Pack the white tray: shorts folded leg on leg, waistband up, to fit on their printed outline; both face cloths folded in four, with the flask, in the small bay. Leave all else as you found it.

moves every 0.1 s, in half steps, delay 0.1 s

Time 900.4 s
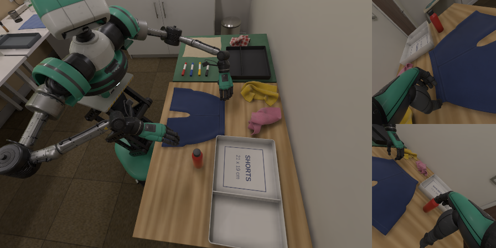C555 R457667357507600503598493517096t515488623i521606624m504606625r487607622l472604602e355627310 L532705441500600500494500600036t515479625i521428625m504428625r488427622l472425609e464648512

R467470615497430510500
R463468599497434506500
R461470581498440504500
R465474565498448502500
R471480548498458500500
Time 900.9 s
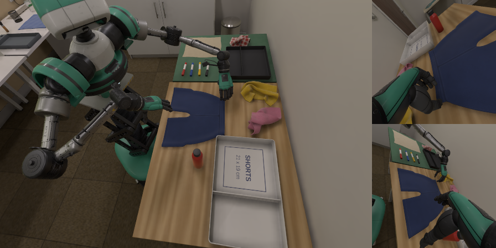C555 R447659383500600501573500568096t515488623i521606624m504606625r487607622l472604602e370634312 L532705441500600500494500600036t515479625i521428625m504428625r488427622l472425609e464648512

R479486531500470500500
R488492518500484500500
hold
hold
hold
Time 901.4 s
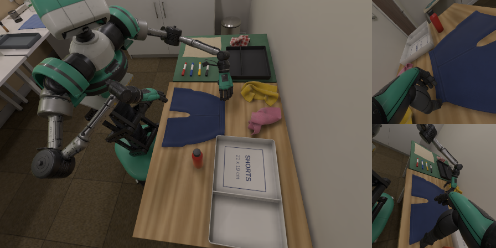C555 R445657387500600500562500578096t515488623i521606624m504606625r487607622l472604602e373636312 L532705441500600500494500600036t515479625i521428625m504428625r488427622l472425609e464648512

hold
R506510536500492500500t500502501i500498501m500497500r500497500l500498501
R514522571500484500500t500505502m500498500r500494500l500496502
R520526586500482500500t500517504i500491503m500495501
R520526584500482500500t500502501i500497501m500496500l500499501
R518528582502482498500t500502500i500495500m500496500r500496500
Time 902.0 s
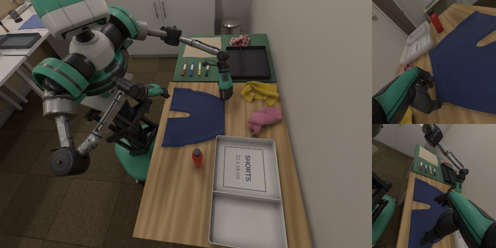C555 R448662401499600500554501584089t515498626i521600626m504603626r488601622l472601604e389644320 L532705441500600500494500600036t515479625i521428625m504428625r488427622l472425609e464648512

R515530579502484498500i500499499m500496499r500495500l500498501
R513530577502486500500t500501499i500498499m500496500r500495500
R515530575500486500500t500502499i500497499m500495500r500495500l500496502
R515530573500484498500t500503499i500495500m500495500r500495500l500495503
R514532571502486498500t500504500i500494500m500495500r500495500l501494503
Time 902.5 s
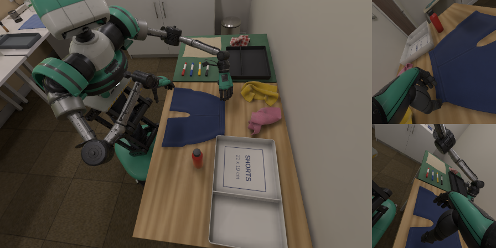C555 R452670422499600499541501591083t515498624i521595625m504596625r488594622l472598606e405651333 L532705441500600500494500600036t515479625i521428625m504428625r488427622l472425609e464648512

R512534569502486500500t500506500i500494500m500495500r500496500l501497501
R510534567502488500500t500506500i500495500m500495500r500495500l500495502
R510534563502488498500t500505500i500495500m500495500r500496500
R509536561502488498500t500505500i500494500m500495500r500495500l500493501
R509538561500490498500t500505500m500495500r500496500
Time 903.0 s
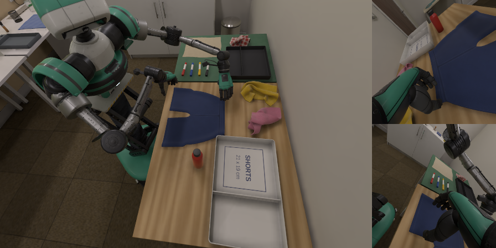C555 R456680440500600500529500596067t515505624i521587625m504588625r488587622l472590609e413656346 L532705441500600500494500600036t515479625i521428625m504428625r488427622l472425609e464648512

R509538559500490500500t500505500i500495500m500495500r500495500l500496500
R509538557502490500500t500505500m500495500r500496500l500497500
R509540555502490500500t500505500i500495500m500495500r500495500l500495500
R509542555502490498500t500504500m500495500r500496500
R506544554500490498500t500504500i500495500m500495500r500495500l500496500
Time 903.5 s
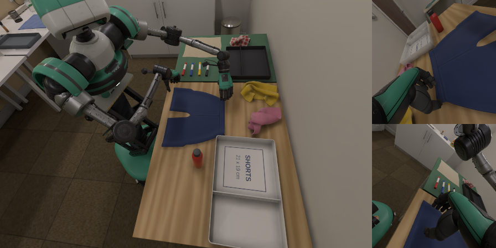C555 R458690455499600500520500598052t515513624i521579625m504580625r488580622l473581609e418659359 L532705441500600500494500600036t515479625i521428625m504428625r488427622l472425609e464648512

R506544552500492498500t500504500i500496500m500496500l500497500
R506544550502492500500t500504500i500495500m500495500r500495500l500495500
R506544548502494500500t500504500i500496500m500496500e511500539
R503544542502494500500t500504500e518486530
R503526524t500505500i500498500e514486516
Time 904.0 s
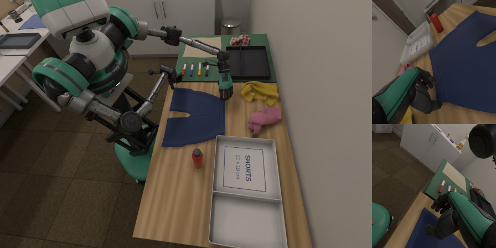C555 R460703469499600500513500599039t515518624i521573625m504573625r488573622l472575609e422659371 L532705441500600500494500600036t515479625i521428625m504428625r488427622l472425609e464648512

R503508508t501512498i500494499m500497499
R500500500t500501500i500499500m500499500
Ri500502500
Rm500501501
Rm500501500
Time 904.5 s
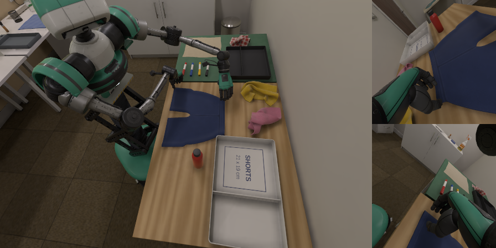C555 R460705471500600501512499599032t515524624i521570625m504571625r488573622l472575609e422658371 L532705441500600500494500600036t515479625i521428625m504428625r488427622l472425609e464648512

R500504500 L500504500
R500512500e504494500 L502510500
R502518500498500498500e508490499 L502516500
R504518500e508490499 L502518500
R502518500e504496500 L502520500
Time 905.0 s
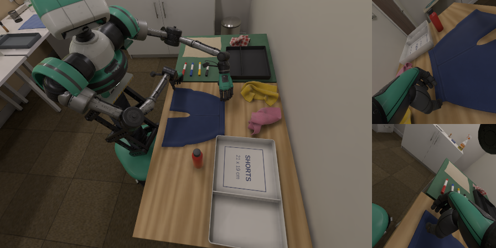C555 R461708471500600500512500599036t515522624i521572625m504572625r488573622l472575609e423657371 L532707441500600500494500600036t515479625i521428625m504428625r488427622l472425609e464649511

R502516500 L502518500
R502518498 L502516500
R502518498 L502516502
R500514500 L502514502
hold
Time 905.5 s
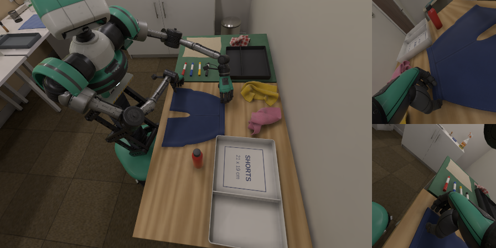C555 R462713470500600500512500599036t515522624i521572625m504572625r488573622l472575609e423658372 L533712441500600500494500600036t515479625i521428625m504428625r488427622l472425609e464650509

hold
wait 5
L500500500
R500502498 L500504500
R500506498 L500506498
R500508500 L500506498
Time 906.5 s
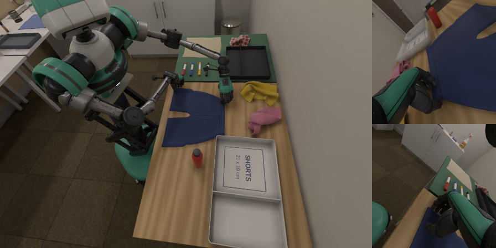C555 R462713470500600500512500599036t515522624i521572625m504572625r488573622l472575609e423658372 L533714441500600500494500600036t515479625i521428625m504428625r488427622l472425609e464651508

R500506500 L500506500
R500506500 L498506500
R500508500 L498506500
L500506502502500500500i501499500
L500506502
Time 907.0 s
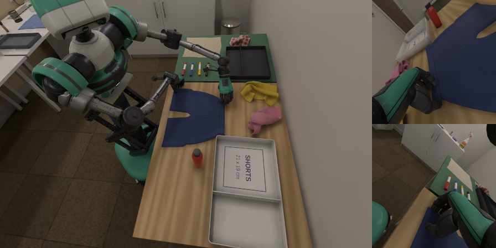C555 R462714470501600500512500599036t515521624i521572625m504572625r488573622l472575609e422658372 L533714441500600499494501600035t515479625i520429625m504428625r488427622l472425609e464651508

hold
hold
R500506500498500500500 L498506502498500500500i500498501m499499501
R500506500492500501500 L498508502492500501500
R500506500492500501500 L500508504490500499500
L500506502
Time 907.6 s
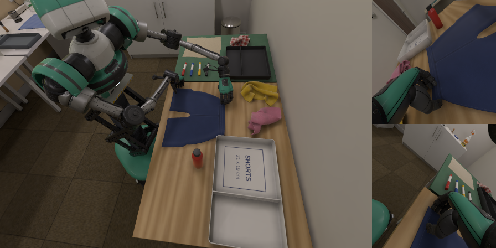C555 R461714471500600496512504599036t515521624i521572625m504572625r488573622l472575609e423658373 L533714441500600496494504600036t515479625i521428625m504428626r488427622l472425609e464652509

Rt500501500r500496500l500496500 Lt500496500i500502500m500501500r500506500l500505500
R501506494t501510499i500497500m500498500r500495500l500495500 L500508496t500492499i500505499m500503499r500507500l500507500
R501508494t502522495i500490499m500495499 L500508496t501484496i500508498m501505498
R501508492t503533488i500483496m500491497r500497500l500497500 L499506494t501476493i500512497m501507498r500503500l500504500
Rt503531487i500481495m500489497r500496500l500497500 Lt502472490i499515496m501508498r500502500
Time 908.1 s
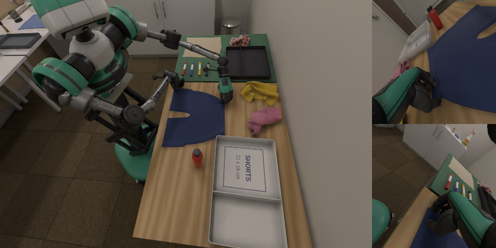C555 R462714470500600496512504599009t516541620i521564624m504567624r488568622l472570609e423657373 L533714441501600494494506600016t516465622i521434624m504433624r488434622l472432609e463652509

R499504492t502517492m500491498r500495500l500495500 L500504496t502481493m500507499r500503500l500502500
R497504494t501508497r500495500l500495500 L500504496t502484493i499513496m500506498r500504500l500503500
R499506494t501505499i499490498m500496500r500496500l500495500 L500506496t501490496i500512497m500506499r500504500l500504500
R499506494m500495499r500496500l500496500 L502506496t501489495i500513496r500503500l500504500
R499508492t501505499m500495499r500497500l500497500 L502506496t501490496m500505499r500503500l500503500
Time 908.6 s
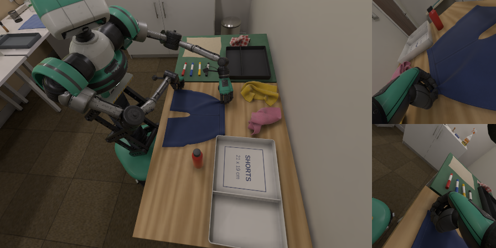C555 R461714469500600496512504599000t516549618i521561624m504561624r488561622l472563609e423658372 L533714440501600494494506600000t517454619i521439624m504439624r488439622l472437609e463652508

R499508492t501508497i499488496m500494498r500496500l500497500 L500506496t501487494i499514495m500506498r500503500l500503500
R499508490t501507498i499489497m500495499l500497500 L499506494t501487495i499513496
Rt502512495i500486496m500493498 L501508494t502482491i499517494m500507498r500502500l500502500
R501508492i500486495r500499500 L501508494t502481490r500502500
R501508490t503518490i500482493m501491496r500498500l500498500 Lt503479489i500519493m500508497l500502500
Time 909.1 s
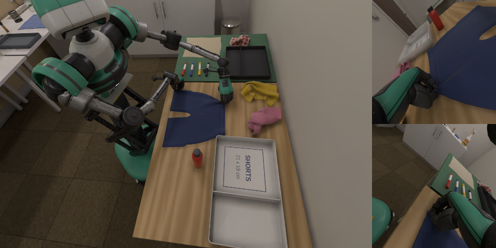C555 R461714468500600496512504599000t517549619i521560625m503559624r488557622l472559609e423658371 L533714438501600494494506600000t516454619i520439625m504441624r488442622l472440609e464652507

R499508490t502518491m501491497r500497500 L500508496r500502500
R499508492t502519490i498482493l501498500 L499506494m500508497
R499506492t502520489i497481493m501491497 L499508494t502478489i498520492m500508497r500502500l501502500
Rt502521488i498480492m501491496r500498500l500498500 L500508496t502478488m501508497
R501508494m501490496l500498500 Lt502477488i499521492m501508497
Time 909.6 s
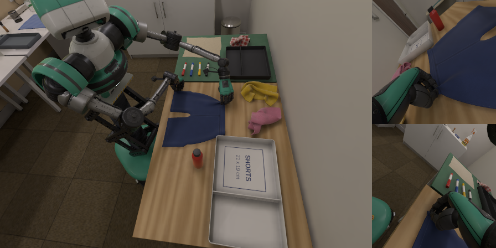C555 R461714467500600496512504599000t516550619i520559625m504557625r488554622l473557609e423658370 L533714437501600494494506600000t517453620i520439625m504442624r488445622l472443609e464652507

Ri499480491l500498500 L502506498m501509496r500501500l500501500
Rt503520489m500490496r500499500 Li500522491r500501500l500501500
Rr500499500l500499500 L498508500t502476487i497522491m500510496r500502500l500502500
Ri502482493
hold
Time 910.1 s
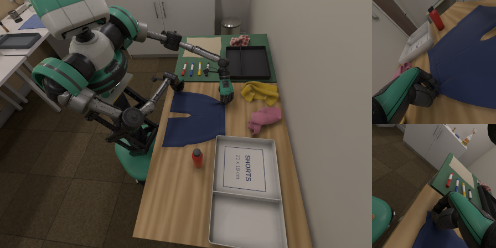C555 R461714466500600496512504599000t515552619i517557625m504556625r488552622l472554609e423658370 L533714437501600494494506600000t519453620i524440626m504444624r488447622l473445609e464652507

Rt505520488m501490495r500499500l500499500 Li495523490m501509496r500501500l500501500
Rt504520488i499481492m501489495 Lt501475486
Rr500499500l500499500
Rr500499500
R502502498t505521488i503479491m501489495l500499500 L502504502r500501500
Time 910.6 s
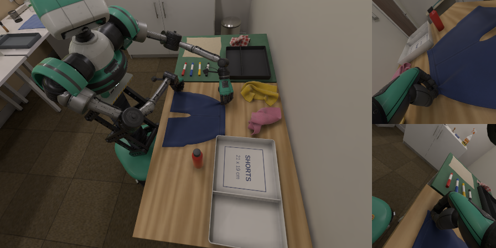C555 R461714467500600496512504599000t514552619i516557625m503556625r488551622l472553609e423658370 L533714437501600494494506600000t517452620i519439626m504445624r488448622l473446609e464652507

R502494498 L502498502500500502500i501525490
R500486498r500499500 L502490500l500501500
R500476498500498502500m501491496l500499500 L502484498502500502500
R500470498i496490495r500499500 L500480496
R498470496t504513492 L498480496m501508497
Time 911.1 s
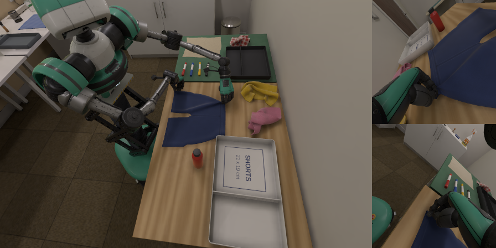C555 R461711466499600495511505599000t516560616i524547622m504550623r488550622l472552609e423657369 L533712437500600495494505600000t516452620i515439626m504446624r488449622l473447609e464652507

R500482498r500499500
R500494498 L500496500
Rl500499500 Lt504475486m500508496
R500500500t503511494i496492497r500502500l500501500
R500500500t502506496i496495497m501497498
